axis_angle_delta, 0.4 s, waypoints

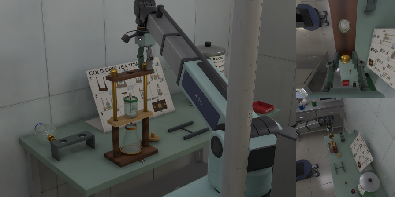R 706 -201 378, 0 -1 -100, 100 0 0, 38. Base. Camera -512 799 791, 72 -60 -33, -64 -77 0

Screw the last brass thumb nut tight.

position: 0.0 0.0 0.0; rotation: 0.01 0.01 1.00 65.7
